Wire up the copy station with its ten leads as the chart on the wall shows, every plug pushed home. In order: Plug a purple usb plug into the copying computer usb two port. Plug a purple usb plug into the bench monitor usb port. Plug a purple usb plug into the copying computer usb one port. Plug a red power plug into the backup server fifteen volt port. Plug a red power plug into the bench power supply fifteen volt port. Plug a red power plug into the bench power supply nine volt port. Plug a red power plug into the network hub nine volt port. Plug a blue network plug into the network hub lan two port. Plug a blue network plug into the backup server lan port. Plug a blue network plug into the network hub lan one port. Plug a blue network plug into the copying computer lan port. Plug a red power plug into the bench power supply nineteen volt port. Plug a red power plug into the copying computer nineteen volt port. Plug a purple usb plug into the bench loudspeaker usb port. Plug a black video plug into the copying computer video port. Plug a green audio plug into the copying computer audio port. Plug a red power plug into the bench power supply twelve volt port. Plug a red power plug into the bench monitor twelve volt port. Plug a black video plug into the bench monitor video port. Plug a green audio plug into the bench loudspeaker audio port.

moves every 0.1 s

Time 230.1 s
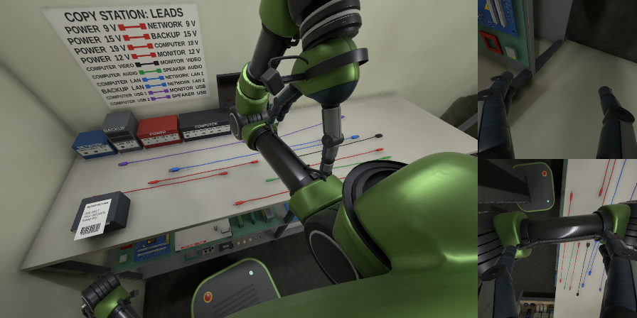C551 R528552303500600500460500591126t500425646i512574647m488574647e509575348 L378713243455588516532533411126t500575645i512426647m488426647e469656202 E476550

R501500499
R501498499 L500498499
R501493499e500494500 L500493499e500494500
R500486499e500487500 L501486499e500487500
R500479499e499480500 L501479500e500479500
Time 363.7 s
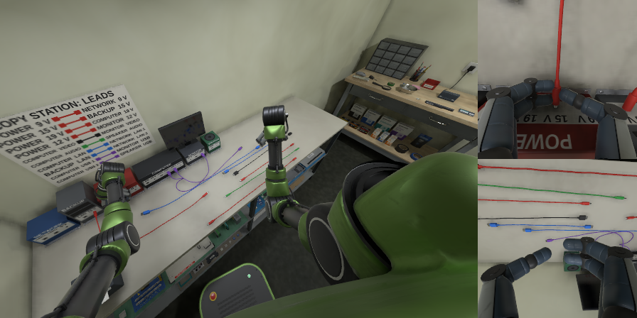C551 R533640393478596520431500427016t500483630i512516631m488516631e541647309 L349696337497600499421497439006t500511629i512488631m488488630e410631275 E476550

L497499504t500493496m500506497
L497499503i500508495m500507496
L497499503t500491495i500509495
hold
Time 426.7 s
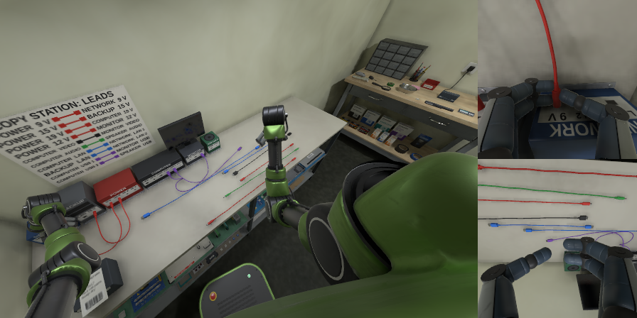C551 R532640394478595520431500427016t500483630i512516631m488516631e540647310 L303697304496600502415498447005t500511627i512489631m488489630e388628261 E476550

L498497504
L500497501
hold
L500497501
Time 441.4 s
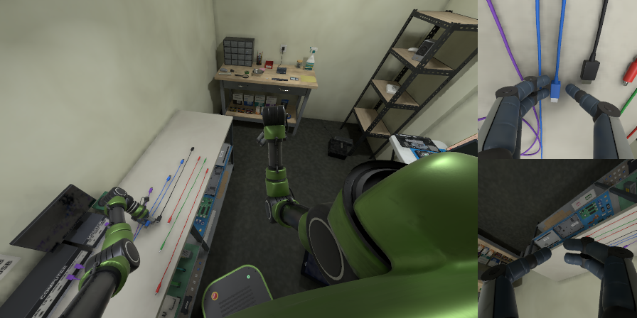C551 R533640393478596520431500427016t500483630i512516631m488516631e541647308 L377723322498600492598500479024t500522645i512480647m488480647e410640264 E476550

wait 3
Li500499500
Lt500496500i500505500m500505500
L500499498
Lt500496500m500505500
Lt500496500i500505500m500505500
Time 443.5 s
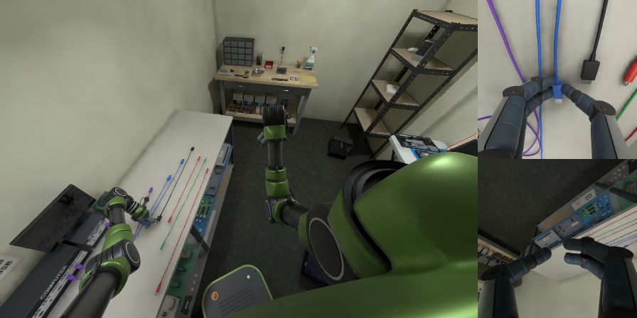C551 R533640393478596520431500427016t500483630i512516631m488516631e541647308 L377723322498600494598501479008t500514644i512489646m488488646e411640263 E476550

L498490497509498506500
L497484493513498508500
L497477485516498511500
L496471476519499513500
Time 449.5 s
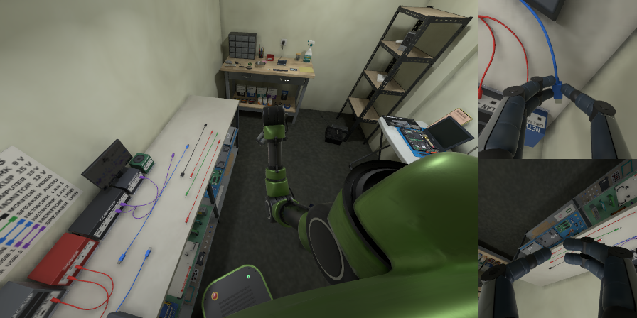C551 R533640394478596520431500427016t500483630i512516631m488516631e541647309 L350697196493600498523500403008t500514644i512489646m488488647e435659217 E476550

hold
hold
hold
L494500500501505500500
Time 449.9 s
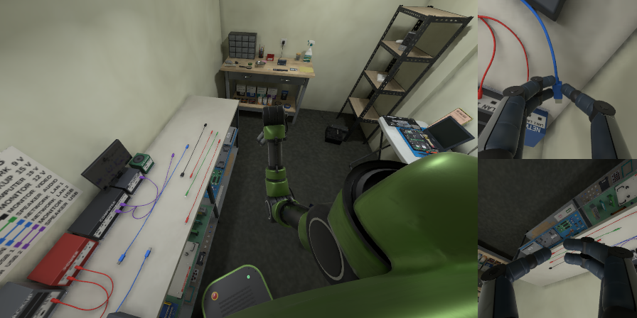C551 R533640394478596520431500427016t500483630i512516631m488516631e541647309 L350697195492600498523500403008t500514644i512489646m488488647e435659217 E476550

L487501502502510500500
L477502505503518500500
L468504506503524500500
L458506508503530500500
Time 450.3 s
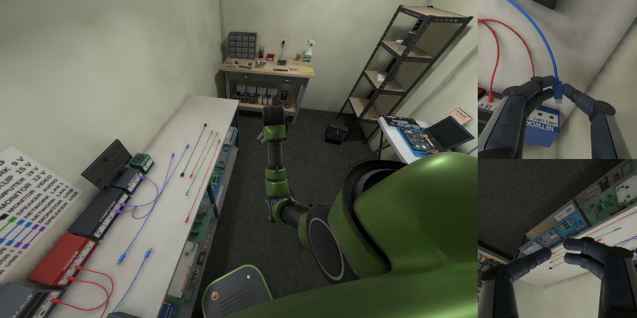C551 R533640394478596520431500427016t500483630i512516631m488516631e540647309 L342698197493600502503503400008t500514644i512489646m488488647e431659217 E476550

L450509508503534501500
L445519509502532502500
L444528509501527503500
L451535509501517502500
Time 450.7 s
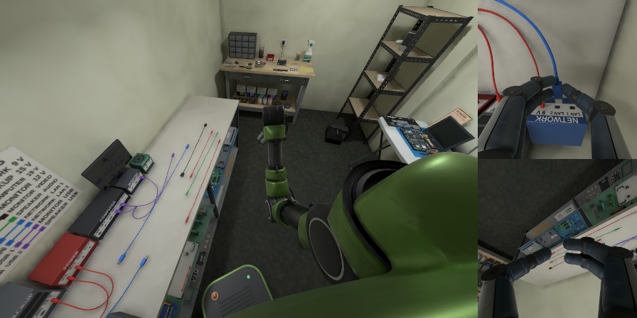C551 R533640394478596520431500427016t500483630i512516631m488516631e541647309 L325705200494600507469505405008t500514644i512489646m488488647e421657217 E476550

L461536508501509502500
L472530506
L481522504
L489512502
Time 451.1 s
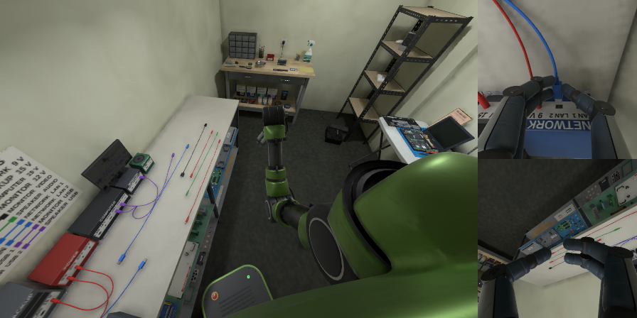C551 R533640394478596520431500427016t500483630i512516631m488516631e541647309 L316714202494599508464505407008t500514644i512489646m488488647e412654217 E476550

L495505501
hold
hold
hold
L500499499502501500500
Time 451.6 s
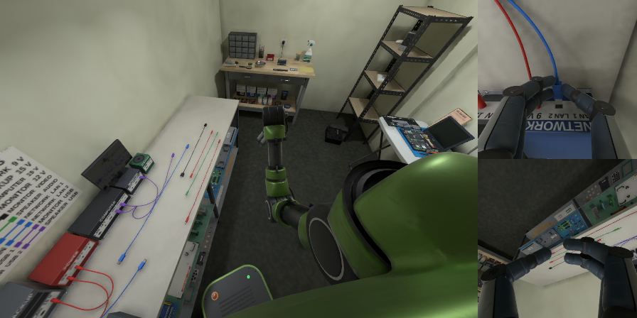C551 R533640394478596520431500427016t500483630i512516631m488516631e541647309 L314715203493599508465505407008t500514644i512489646m488488647e411653217 E476550

L498498499503502500500
L496498500503502500500
L496499500
L496499501
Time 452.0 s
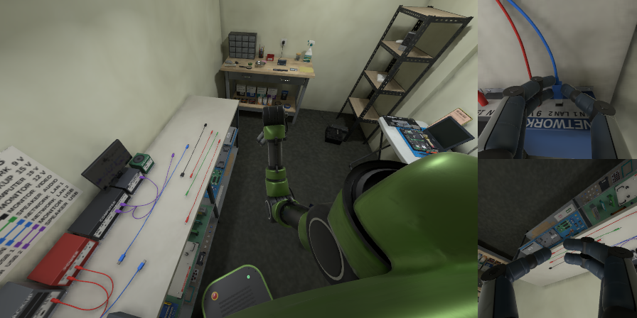C551 R533640394478596520431500427016t500483630i512516631m488516631e541647309 L313715203494599511463508407008t500514644i512489646m488488647e410653216 E476550

L495499501
L495499501
L495499500
L496499500
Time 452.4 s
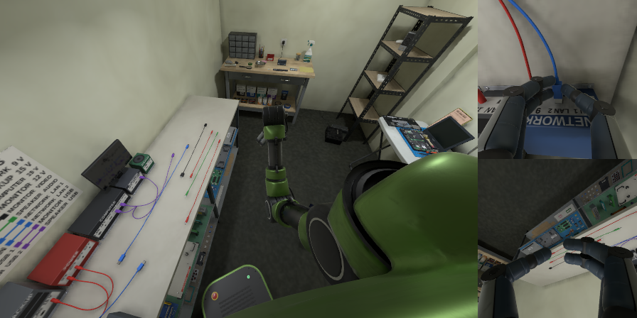C551 R533640394478596520431500427016t500483630i512516631m488516631e541647309 L311715203494599511463508407008t500514644i512489646m488488647e408652216 E476550

L496498500
hold
L497499500
hold
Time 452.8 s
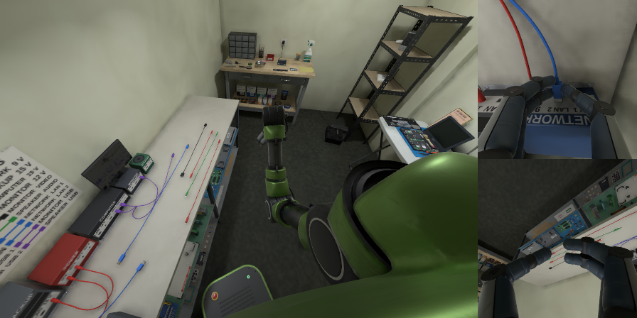C551 R533640394478596520431500427016t500483630i512516631m488516631e540647309 L310715204494599511463508407008t500514644i512489646m488488647e406652216 E476550

L498499500
hold
hold
L497499500501500501500t500485494i500512495m500513494
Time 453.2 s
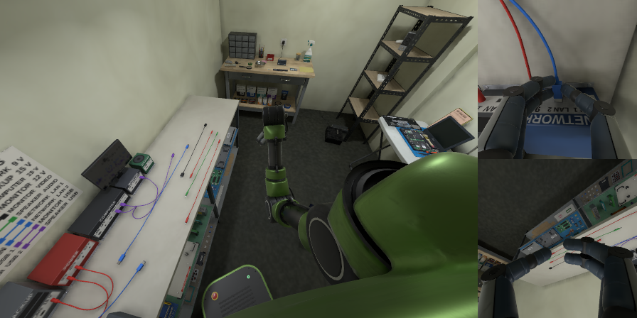C551 R532640394478596520431500427016t500483630i512516631m488516631e540647309 L310715204494599511463508407008t500514644i512489646m488488647e406652216 E476550

L495499501t500484493i500513495m500514494
L493499501
L493499501
L492498501
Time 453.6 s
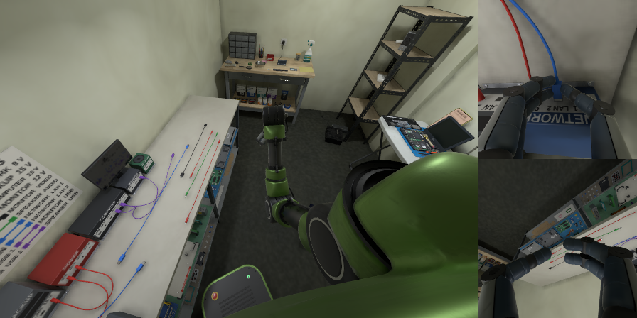C551 R532640394478596520431500427016t500483630i512516631m488516631e540647309 L309715204494599512463509408008t500513644i512489646m488488647e405651216 E476550

L491498502500500502500
L490499502
L489499502
L488499502
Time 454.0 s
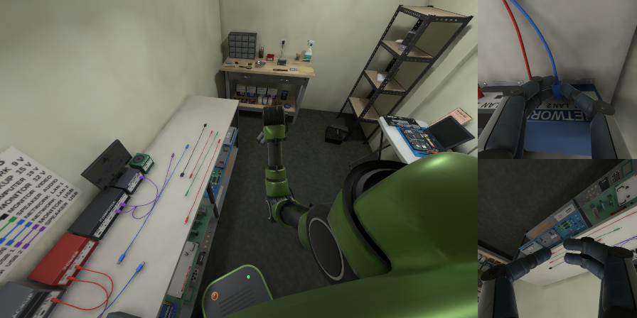C551 R532640394478595520431500427016t500483630i512516631m488516631e540647309 L307715204493599511463508407008t500513644i512489646m488488647e403651217 E476550

L489499502
hold
hold
L494499501
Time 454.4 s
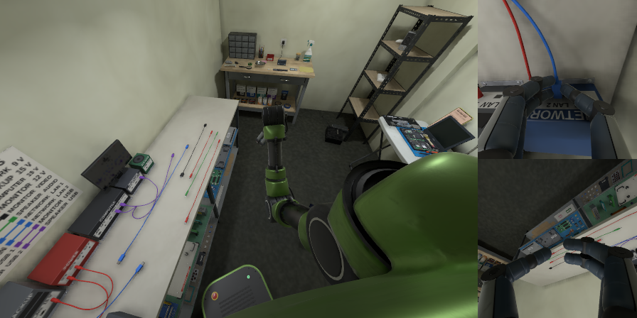C551 R532640394478595520431500427016t500483630i512516631m488516631e539647310 L307715204494599511463508407008t500513644i512489646m488488647e402650217 E476550

L498499500
hold
L498499500
hold
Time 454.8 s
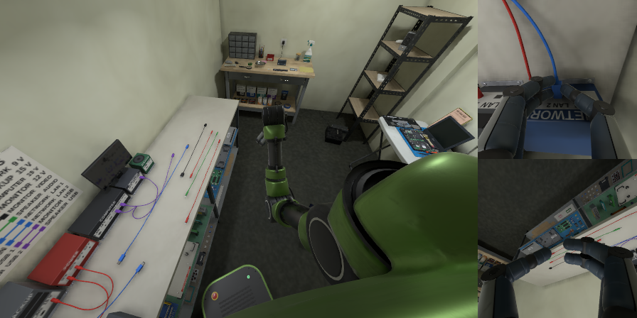C551 R532640394478596520431500427016t500483630i512516631m488516631e540647309 L308715204493599511463508408007t500513644i512489646m488488647e404651217 E476550

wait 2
L498499500t500486494i500512495m500513494
Lt500494498i500504498m500505497
L499499500t500503501i500496500m500497500
Lt500507502i500493501m500494500
L500500500t500507502i500493501m500494500
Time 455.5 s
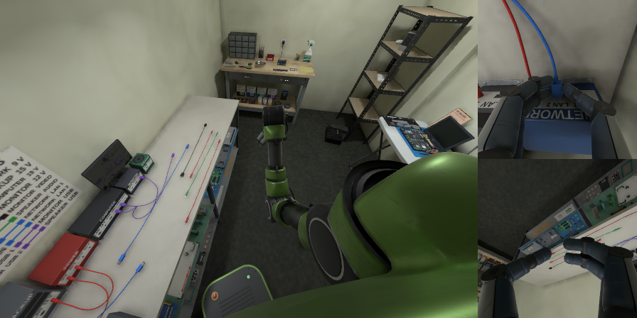C551 R533640394478596520431500427016t500483630i512516631m488516631e541647309 L308715204492599511463508408016t500517645i512484646m488484647e405651216 E476550

L501499500t500506501i500494501m500495500
L503493499t500502500i500497500m500498500
L504483498i500499500
L510471497t500499500i500501500
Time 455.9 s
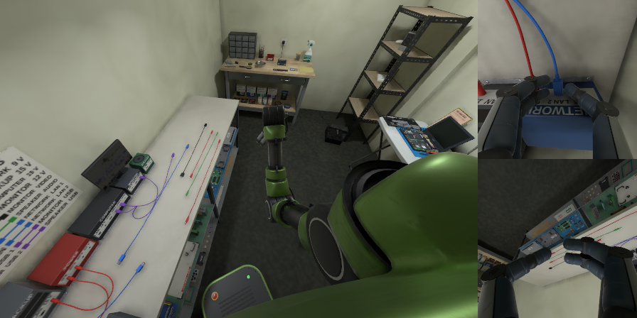C551 R533640394478596520431500427016t500483630i512516631m488516631e541647309 L309713204492599511463508407022t500520646i512481647m488481647e406651216 E476550

L518462496500501500500
L531457500500503499500
L541457507500507499500
L546467525501515499500
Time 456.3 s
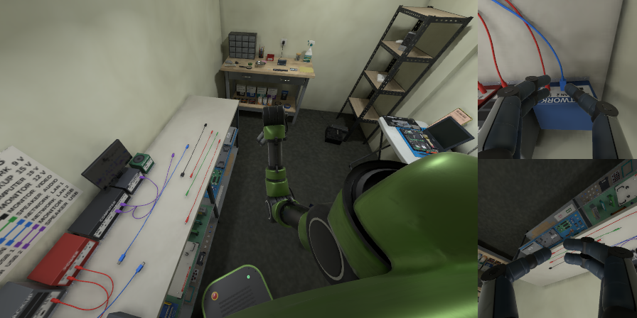C551 R533640394478596520431500427016t500483630i512516631m488516631e541647309 L318700205493599512459508409021t500520646i512482647m488481647e413654216 E476550

L546479543501522499500
L545490556501529498500
L543496562500532498500
L544499563500534499500
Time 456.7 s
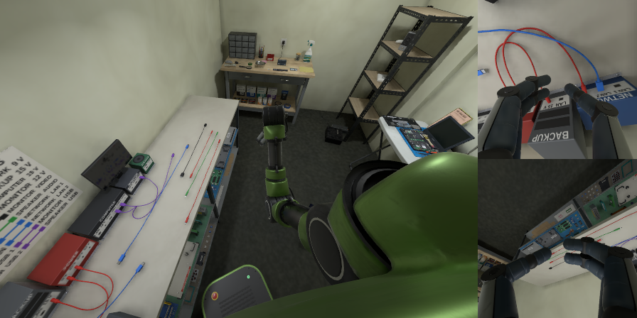C551 R533640394478596520431500427016t500483630i512516631m488516631e540647309 L330696219497599513437509423021t500520646i512482647m488481647e427658219 E476550

L545500562500536499500
L547501560500537500500
L549500558500537500500
L551500554500537501500
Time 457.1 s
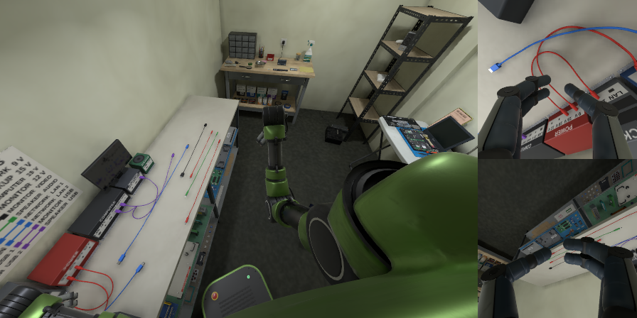C551 R533640394478596520431500427016t500483630i512516631m488516631e541647309 L347696241503599511409508458021t500520646i512482647m488481647e440660219 E476550

L553500551500538502500
L554500547500538502500
L555499544501538503500
L556499539501537503500
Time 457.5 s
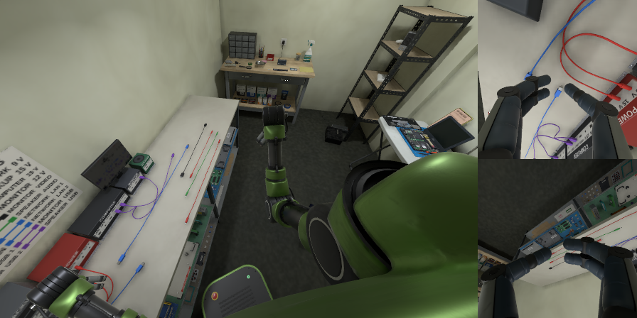C551 R533640394478596520431500427016t500483630i512516631m488516631e540647309 L364696257505600509400505499021t500520646i512482647m488481647e452660214 E476550

L555500535501536504500
L551503528501533504500
L544506522501528503500
L532510515501520502500
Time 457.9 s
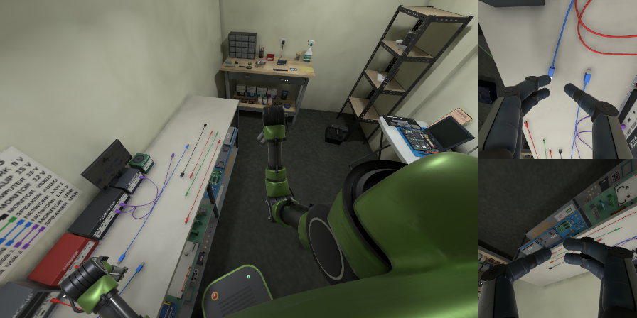C551 R532640394478596520431500427016t500483630i512516631m488516631e540647309 L380697266503600507406501534021t500520646i512482647m488481647e461658205 E476550

L521512509501513501500
L511510504501507501500
hold
hold
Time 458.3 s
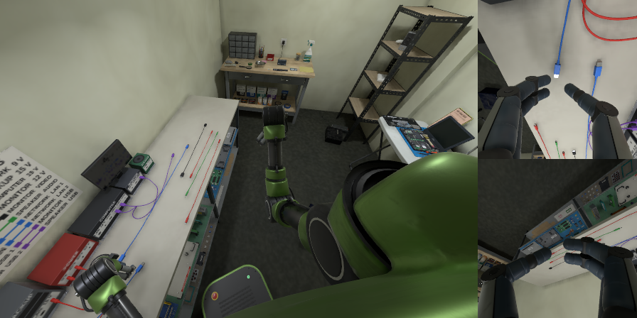C551 R532640394478596520431500427016t500483630i512516631m488516631e540647309 L384700268503600507409499542021t500520646i512482647m488481647e464657202 E476550

hold
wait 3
L499500498
hold
hold
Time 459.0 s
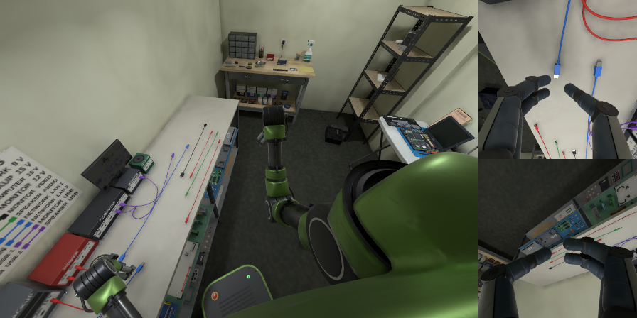C551 R532640394478596520431500427016t500483630i512516631m488516631e540647309 L384700268503600508409499542021t500520646i512482647m488481647e465657202 E476550

hold
L500510500t500502500i500498500m500498500
L500521501500499500500
L500535501
L500542501500498499500
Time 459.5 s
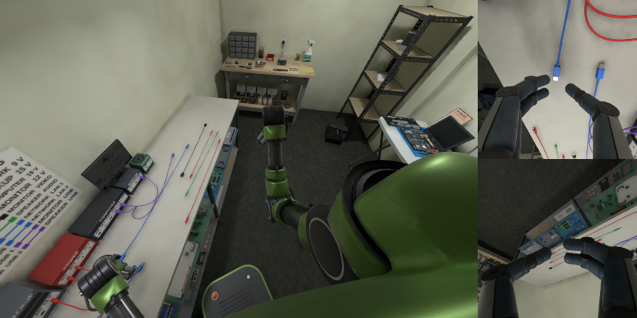C551 R532640394478596520431500427016t500483630i512516631m488516631e540647309 L384705268503600507409500541024t500521646i512480647m488480647e464657202 E476550

L500544500
L500541499
L500533499
L501525498
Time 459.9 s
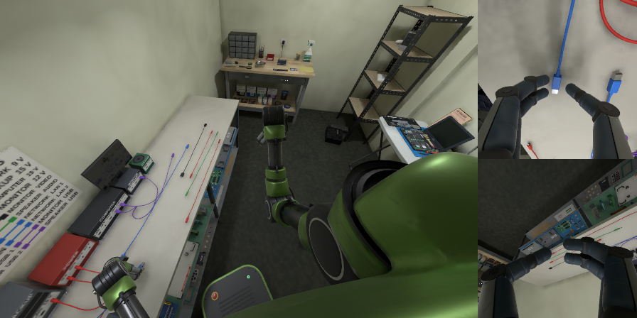C551 R532640394478596520431500427016t500483630i512516631m488516631e540647309 L384719268504600507408501540025t500522646i512480647m488479647e464657202 E476550

L501516499
L500509499
hold
hold
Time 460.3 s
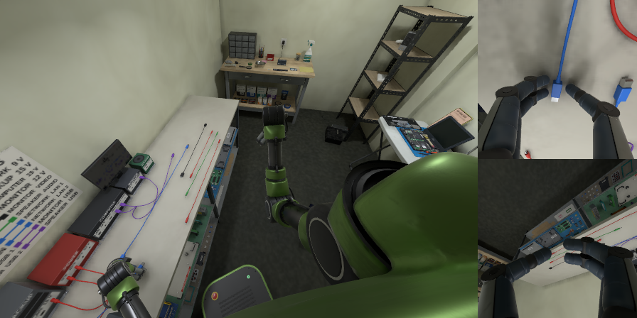C551 R532640394478596520431500427016t500483630i512516631m488516631e540647309 L384723268504600507408500540025t500522646i512480647m488479647e464657202 E476550

hold
L501500500t500495500i500505500m500504500
L501500500500501500500t500494500i500506500m500505500
Lm500505500
Lt500494500i500506500m500505500
